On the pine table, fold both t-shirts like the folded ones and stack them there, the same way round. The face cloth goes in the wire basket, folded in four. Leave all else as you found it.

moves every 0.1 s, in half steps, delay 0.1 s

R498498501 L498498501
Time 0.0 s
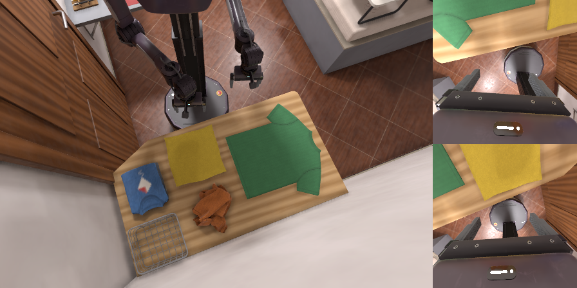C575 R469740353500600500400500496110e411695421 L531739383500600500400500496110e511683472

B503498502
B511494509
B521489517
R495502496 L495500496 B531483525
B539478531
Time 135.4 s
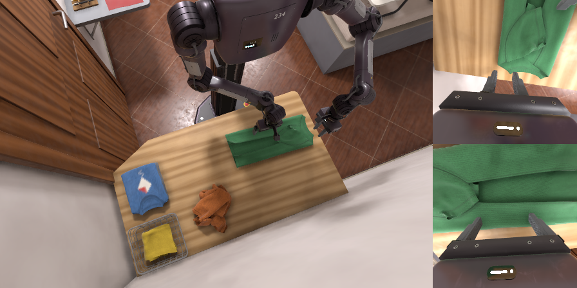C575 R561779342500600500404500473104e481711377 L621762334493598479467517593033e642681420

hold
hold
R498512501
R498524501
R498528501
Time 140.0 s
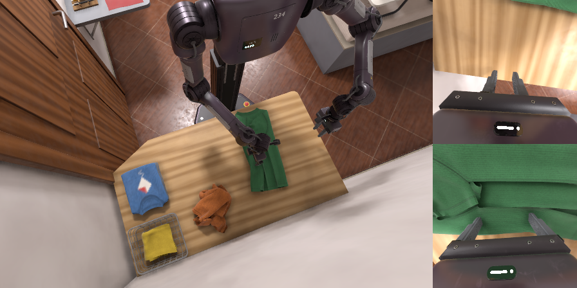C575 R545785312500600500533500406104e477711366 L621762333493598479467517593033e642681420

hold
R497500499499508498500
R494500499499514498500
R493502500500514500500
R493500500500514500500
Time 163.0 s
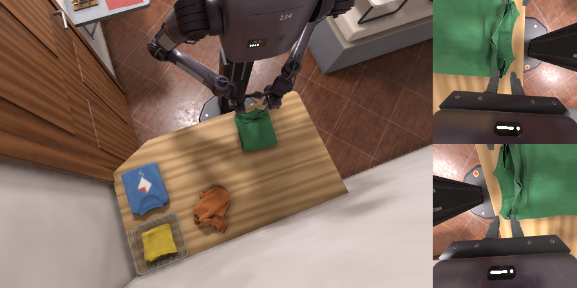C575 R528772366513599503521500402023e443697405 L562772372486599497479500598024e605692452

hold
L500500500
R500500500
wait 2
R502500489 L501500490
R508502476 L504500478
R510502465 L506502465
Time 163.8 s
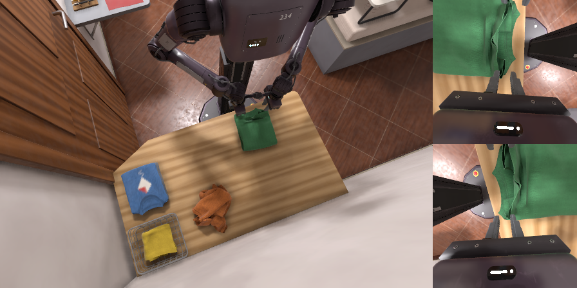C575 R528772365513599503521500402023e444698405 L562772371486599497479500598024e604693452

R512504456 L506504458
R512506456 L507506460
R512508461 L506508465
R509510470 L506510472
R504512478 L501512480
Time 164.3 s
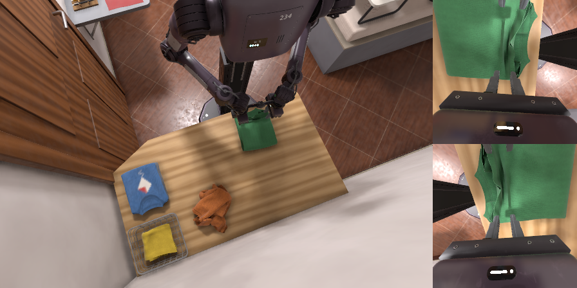C575 R531774354513599503521500402023e455703407 L563774360486599497479500598024e595698446

R503514486 L501514487
R501516494 L501516494
R501522497 L502524499
R500530500 L500530500
R498530501 L501530502
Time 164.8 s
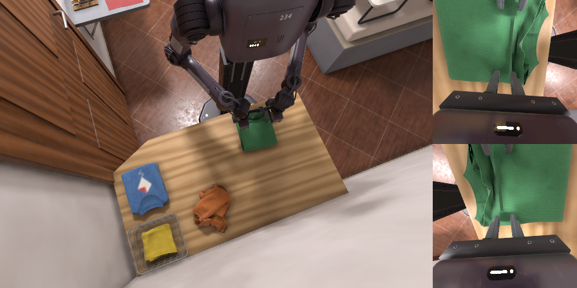C575 R532778350513599503521500402023e458704404 L564779357486599497479500598024e594701443

R498522501 L501522502
R499512503 L498512501
L499504503
hold
hold
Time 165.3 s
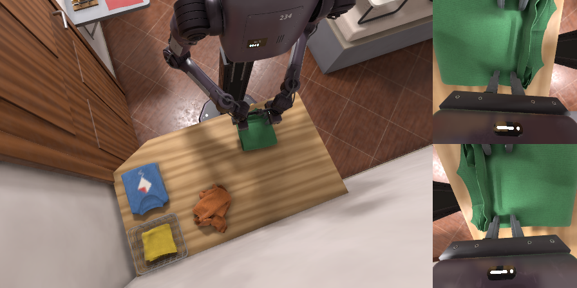C575 R532783350513599503521500402023e457705402 L564784357486599497479500598024e595702441

hold
R500504500 L499504503
R501506502 L499506503
L499506503
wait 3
R497502507 L497504509
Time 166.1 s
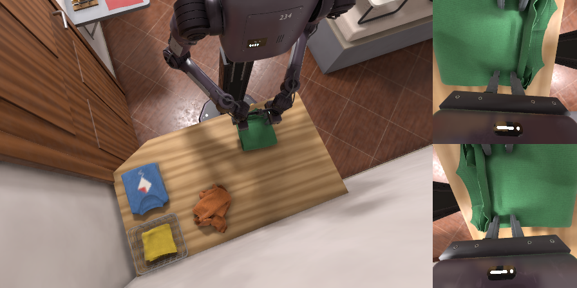C575 R532784350513599503521500402023e457705401 L564784357486599496479501598024e595702441

R495502511500498500500 L496504515502498499500
R495504518502496499500 L492504524502496499500
R492502524502494499500 L491504533500494500500e508488519
R492502527500494500500 L490504535500494500500e509486521
R491502526500494500500 L490504535502494499500e514488517
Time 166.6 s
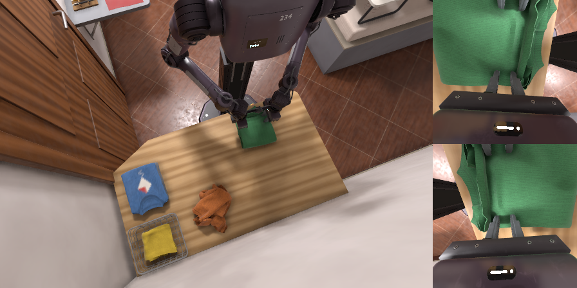C575 R531784354514599503524500403023e455704402 L563784361487599496475501597024e597700443

R489502524500494500500 L489504534501494502500e514488514
R492502524500494500500 L491504533501494502500e514488514
R492502524501494502500 L489506534502494499500e516488513
R492502524501494502500 L489506534502494499500e515488512
R493502526500494500500 L489504534501494502500e515488512
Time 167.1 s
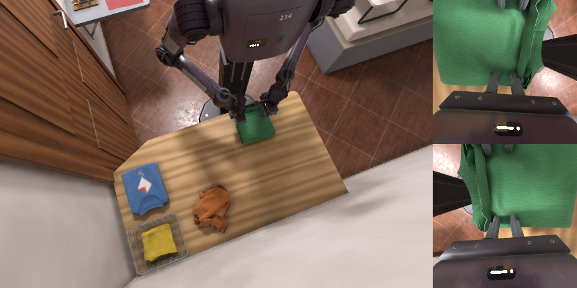C575 R529784359513599504529500404023e450702402 L560784369487599495470501595024e602697447

R492504524500494500500 L489504534501494502500e515488512
R493502519500494500500 L492504527e510492508
R493502514 L493506522502498499500e504494507
R497502509 L496506515502498499500e502496503
Le499498503
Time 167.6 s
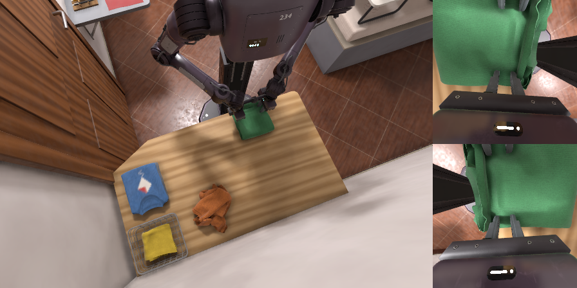C575 R527784364513599504533500406023e446700402 L558784375487599494466501594024e605694450

hold
hold
R497502507 L497504514
R496502512 L494504523
R496502515 L493506526
R494502513 L492506524
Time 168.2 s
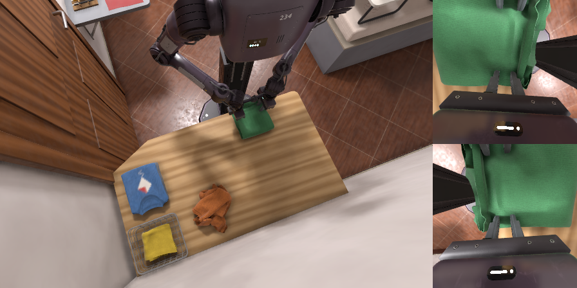C575 R527784365513599504533500406023e445699401 L557784377487599495466501594024e607693450

R497502509
L498504508
hold
hold
hold
hold
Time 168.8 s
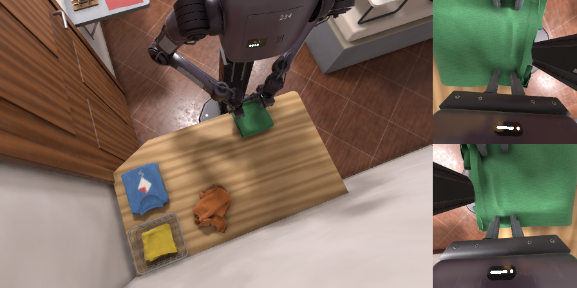C575 R526784367513599504533500406023e443699401 L556784379487599494466501594024e608692451

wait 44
R499500503 L499502506
R499490503e503488505 L499492506e498488501
R498474501e503470505 L499476506e496470501
R500462500e503460501 L498462504e496458501
R501460502e502460499 L498460501e497458499
R501468502e502468499 L500468500e500468500
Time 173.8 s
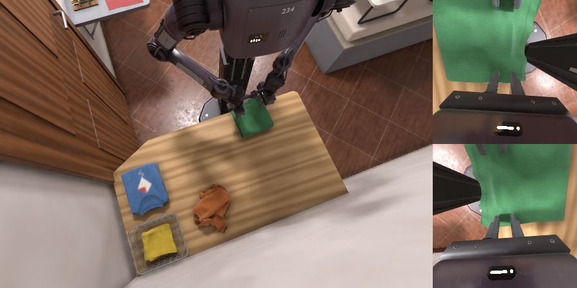C575 R526778367513599504533500406023e444693402 L556778380487599495466500594024e608687451

R500484500e502484499 Le500484500
Re502498499
R500500500
hold
L498498501
hold
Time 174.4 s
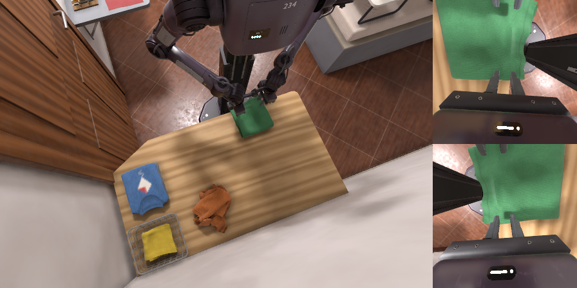C575 R526775367513599504533500406023e444689402 L556775380487599495466500594024e608683451

hold
B496502498
B488504494
R501500504500498500500 B478508489
R501498509 B469511484
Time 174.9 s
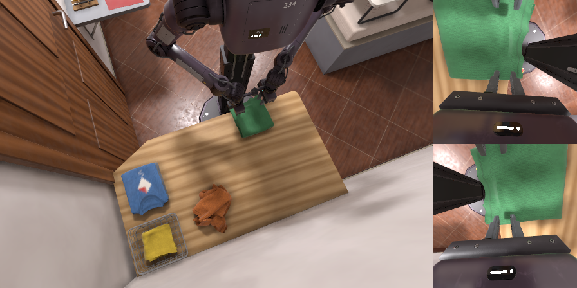C575 R526775370513599505532500405023e444689405 L556775382487599496467500594024e609683453

B460515480
B453518477
B448520474
B444521471
L502500499 B441523469
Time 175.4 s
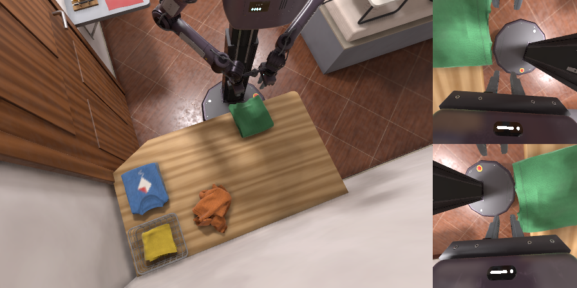C575 R527775397514599503525500403023e448689436 L559775407487599496475500597024e616683470

B439524468
B438524468
B438524468
B441523470
B446521472
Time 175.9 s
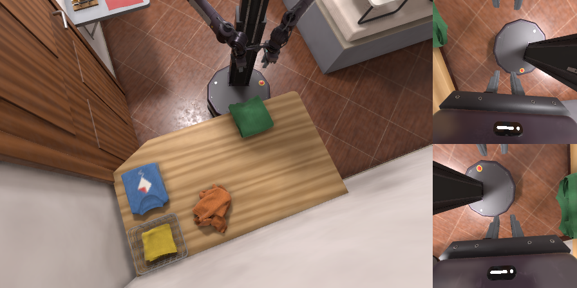C575 R533775434514599502512500401023e459689482 L565775440487599498488500599024e630683495

B451518475
B457516478
B464513482
B473510486
B481507490
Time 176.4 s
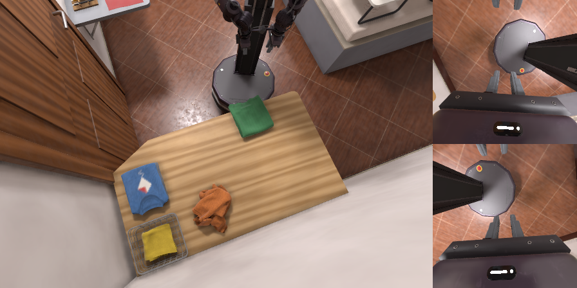C575 R540774459514599500504500400023e471689515 L573775462486599499496501600024e642683513

B491504495
hold
hold
hold
hold
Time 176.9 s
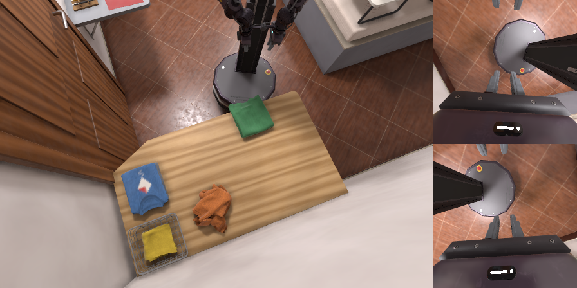C575 R541775462514599500502500400023e474689522 L574775465486599499497500600024e645683516

hold
hold
hold
hold
R501500497500500500540 L499500498500500500540
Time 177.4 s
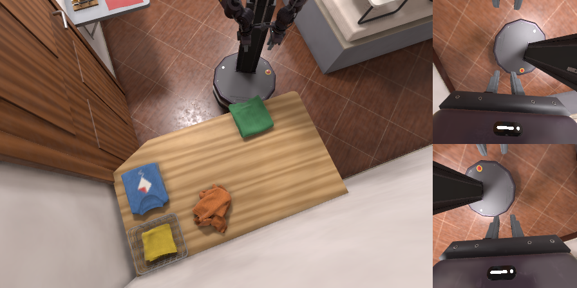C575 R541775463514599500503500400023e474689522 L574775465486599499497500600024e645683516

R498500487493500500540 L497500488493500500540
R494502473485500503540 L493502476485500503540
R487504456477500506540 L491504461476500504540
R485504445472500504540 L488506450471500503540
R483504439469502504531 L488504446469500504540
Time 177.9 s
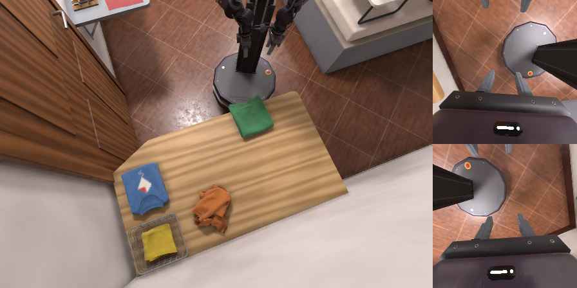C575 R540775455511599487503487401061e468689515 L572776458485598486497514599053e648684512

R483506439467502505500 L488504446467500505500
R485506441466500506500 L489504447467500505500
R485504441466500506500 L489504447467500505500
R483502439467502505500 L487504448467500505500
R483502439467502505500 L486504447466500503500
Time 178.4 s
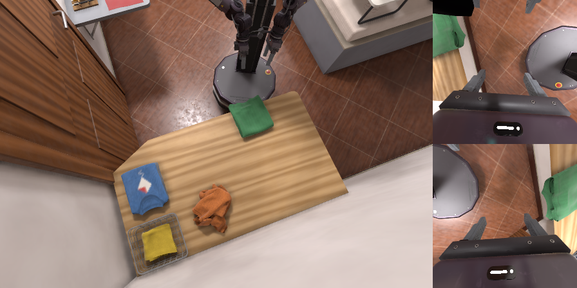C575 R535777438507590457503457410084e461689501 L568777443481588457496543590086e647688505

R485504441467500505500 L488504446468500502500
R486504440467500505500 L487504448469500504500
R485504441467502505500 L487504448467500505500
R486504440467502505500 L487504448467500505500
R485504441468500507500 L488504446467500505500
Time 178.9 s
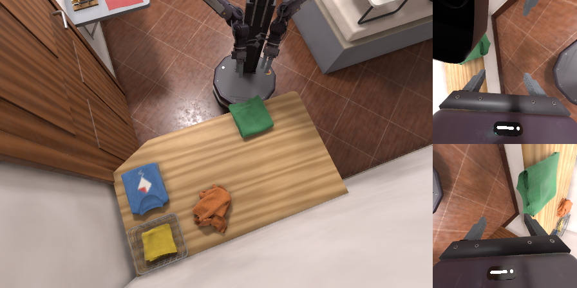C575 R531778420502573432505432427084e466692495 L565779428478570432494569573086e641692501

R485504441468500507500 L486504447467500505500
R486504442467500505500 L489506447469500504500
R487504441467502505500 L489506447469500504500
R486504440467502505500 L489504447467498505500
R487504444469500504500 L488502450469500504500
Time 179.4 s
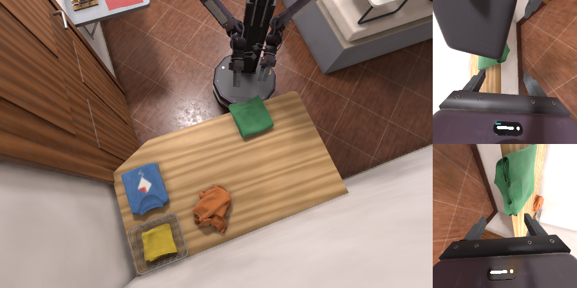C575 R526780403498549413509413451084e476697490 L561780412476545414491587548086e630698495

R487502456474500505500 L491502461475500502500
R492500469483500504500 L494502473482500502500
R497498485491500501500 L497500488491500501500
hold
hold
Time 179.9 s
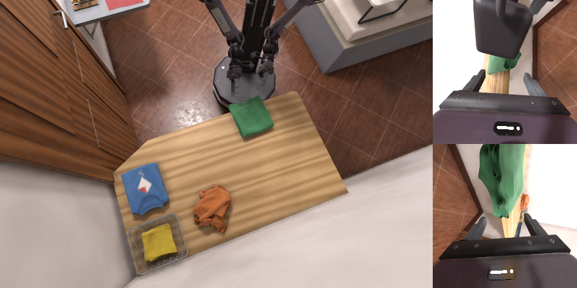C575 R524780394498533405511406467084e487700485 L559781404475529408489594532086e618701489

R499500503 L501500502
hold
Le503502483
Le507504467
Le506504462
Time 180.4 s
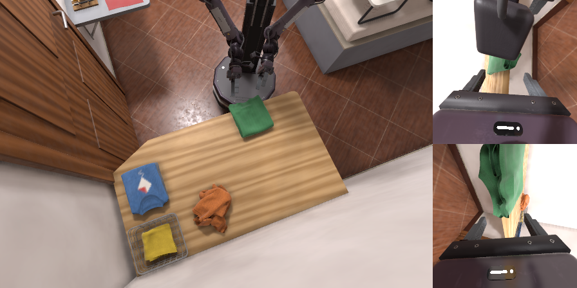C575 R524780394497533406511406467084e487700485 L559781404475529408489594533086e618701487

Le504502463
R501498502 Le503502465
Le500502464
Le499500462
Le497500463
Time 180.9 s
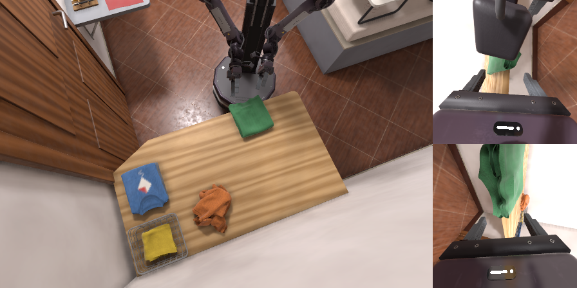C575 R524780394497533406511406467084e487700485 L559781404475529408489594533086e619702477

Le497498466
Le495498467
Le492498467
Le492496467
Le491496468
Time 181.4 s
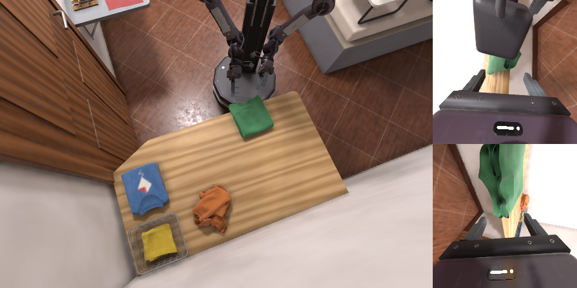C575 R524780394497533406511406467084e487700485 L559781404475529408489594532086e618701468

Le489496469
Le489494469
Le487494470
Le487494470
Le487492470
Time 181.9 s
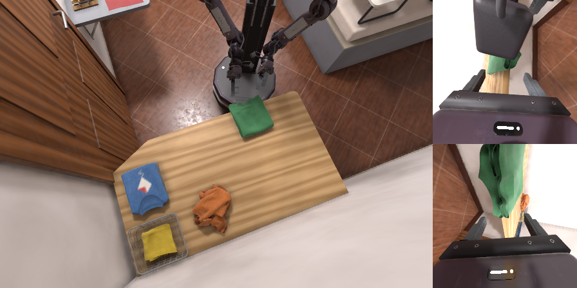C575 R524780394497533406511406467084e487700485 L559781404475529408489594533086e616699459

Le488492474
Re512504514 L500498500
Re516506528
Re522506541
Re528508553
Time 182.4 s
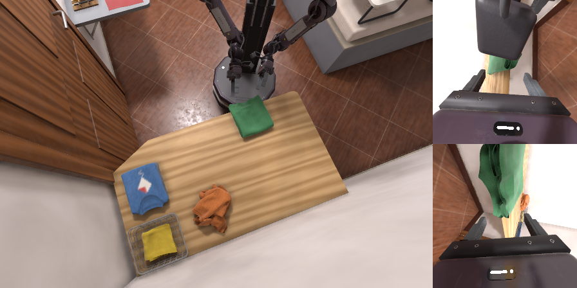C575 R524780394497533406511406467084e487700485 L559781404475529408489594533086e614698454

Re537508567
Re544508581
Re555508593
Re548504576
Re532500541
R497500499498500501520e527500523 L500500500500500500520
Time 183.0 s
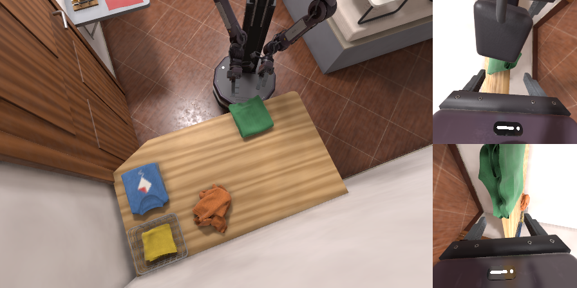C575 R524780394497533406511406467084e495701498 L559781404475529408489594533086e614698454

R498502494e522502507 L498502494
R499504488e512502492 L498504489
R501508483e510502479 L498508482
R501510476e512504471 L496510476
R498510472 L494510473
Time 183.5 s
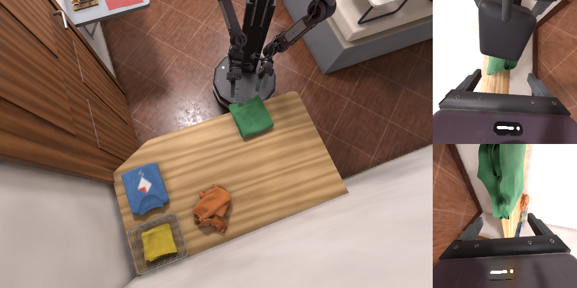C575 R524782391497532405512406468104e500701499 L559782401475529408489594533106e613698454

R498512472 L494510473
R498510472 L495510474
R498508472 L497508473
R501508473 L494506473
R501508473 L493506471
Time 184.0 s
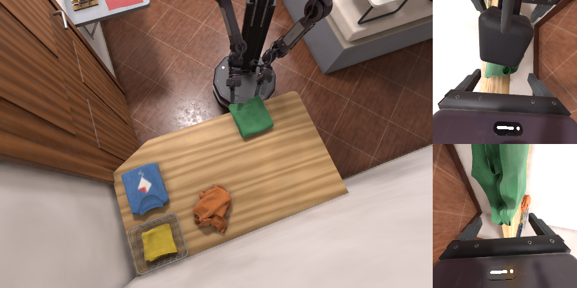C575 R523785383497532405512406468104e504702490 L557785393475529408489594532106e609698455

R498506472 L493506471
R497506471 L492506474
R499506469 L492504474
R500504471 L491504472
R500504478 L493504476
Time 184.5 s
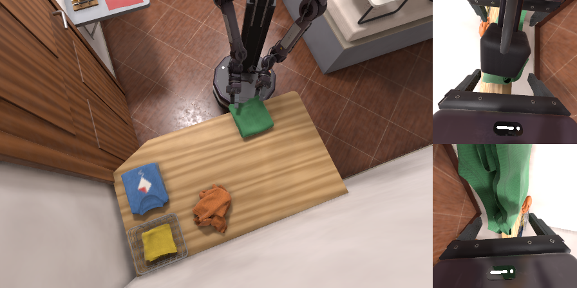C575 R523787374497532405512406468104e508701479 L555787385475529408489594533106e603698457

R500502486 L494500484e482498505
R500500493 L498498494e493498497
R501498497 Le498498497
hold
hold
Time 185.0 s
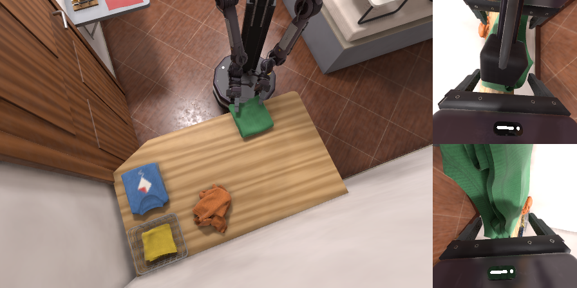C575 R523788370497532405512406468104e510699473 L554788381475529408489594533106e599698458

R499498503
hold
hold
R499496503
hold
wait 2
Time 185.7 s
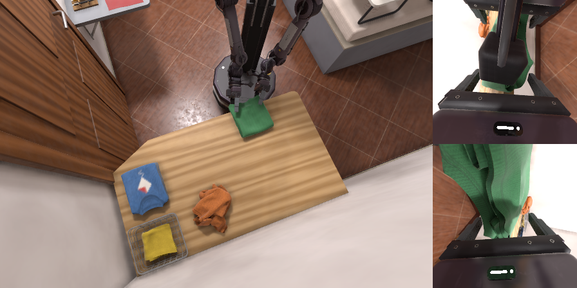C575 R523788370497532405512406468104e510699474 L554788381475529408489594533106e599698458

R498494508500500500492 L497496507500500500492
R496492512 L496494512
R496492515 L497492514
R496492515 L497490514
R497492514500500500492 L496490512498500501492
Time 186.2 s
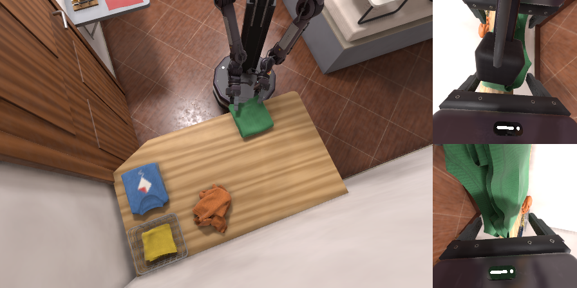C575 R522787372497533405512406467099e508700478 L553787383475529408489594533098e601698457

R496492512 L498492511
R498494508499500498492 L498496508500500500492
hold
R499498503500500500492 L499498503500500500492
L499498503
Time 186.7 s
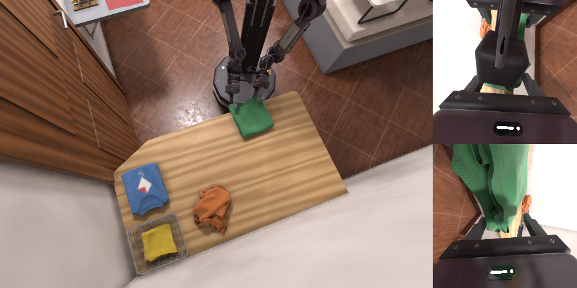C575 R522786375497533405511406467083e505701482 L553786385475529408489594532082e602698456

R500498500498500501492 L499498503500500500492
L501498502
R501498502500500500492 L501498502500500500492
hold
R499498503500500500492 L499498503500500500492
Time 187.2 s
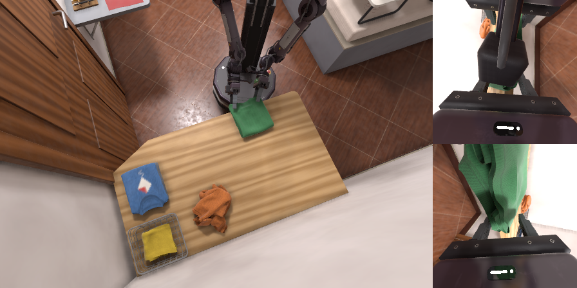C575 R522786374497532405511406468059e505701482 L553786385475529408489594533058e603698455

hold
R501498502500500500492 L501498502500500500492
hold
R501498502500500500492 L500498500500500500492
hold
